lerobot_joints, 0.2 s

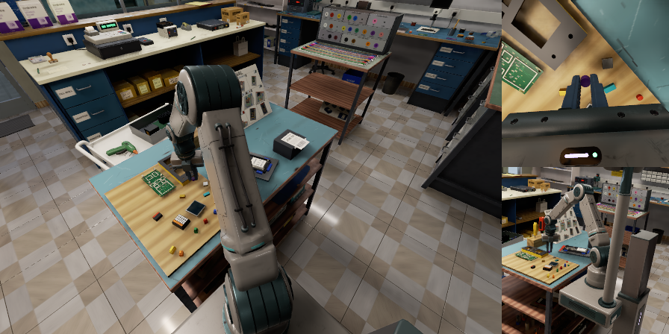R joints 26 36 14 102 -12 43 31, 557 -140 76, 1 -1 -100, -60 -80 0, 14. Torso joints 549. Base. Camera -18 94 704, 51 -49 -70, -69 -72 0
{"j1.pos": 26.2, "j2.pos": 35.7, "j3.pos": 13.9, "j4.pos": 102.0, "j5.pos": -12.1, "j6.pos": 43.3, "j7.pos": 31.1, "grip.pos": 13, "t1.pos": 549.4, "forward.pos": 0.0, "left.pos": 0.0, "turn_left.pos": 0.0}

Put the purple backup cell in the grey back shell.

{"j1.pos": 31.9, "j2.pos": 36.1, "j3.pos": 14.2, "j4.pos": 99.2, "j5.pos": -11.9, "j6.pos": 45.7, "j7.pos": 25.0, "grip.pos": 9, "t1.pos": 549.5, "forward.pos": 0.1, "left.pos": 0.0, "turn_left.pos": 0.0}
